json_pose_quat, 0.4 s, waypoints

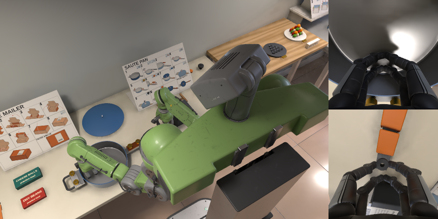R 496 -16 877, 0 0 -100, 95 32 0, 20, tips 18 -20 146, 18 17 146, -18 6 146, -18 -5 146. L 456 443 837, 0 0 -100, -100 -9 0, 0, tips 19 8 145, 18 -1 145, -18 -3 145, -18 6 145. Base. Camera -262 354 2041, 57 -28 -77, -48 -88 -3
{"right": {"position": [0.496, -0.016, 0.877], "rotation": [0.000, 0.584, 0.812, 0.000], "gripper": 0.020, "thumb": [0.018, -0.020, 0.146], "index": [0.018, 0.017, 0.146], "middle": [-0.018, 0.006, 0.146], "ring": [-0.018, -0.005, 0.146]}, "left": {"position": [0.456, 0.443, 0.837], "rotation": [0.002, -0.738, 0.675, -0.001], "gripper": 0.000, "thumb": [0.019, 0.008, 0.145], "index": [0.018, -0.001, 0.145], "middle": [-0.018, -0.003, 0.145], "ring": [-0.018, 0.006, 0.145]}, "base": [0.000, 0.000, 0.000]}

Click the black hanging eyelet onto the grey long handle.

{"right": {"position": [0.494, -0.015, 0.889], "rotation": [0.002, 0.584, 0.812, -0.001], "gripper": 0.026, "thumb": [0.018, -0.022, 0.147], "index": [0.018, 0.020, 0.146], "middle": [-0.018, 0.009, 0.145], "ring": [-0.018, -0.008, 0.146]}, "left": {"position": [0.457, 0.440, 0.823], "rotation": [0.002, -0.738, 0.675, 0.000], "thumb": [0.019, -0.023, 0.125], "index": [0.018, 0.037, 0.112], "middle": [-0.018, 0.037, 0.113], "ring": [-0.018, -0.036, 0.113]}}
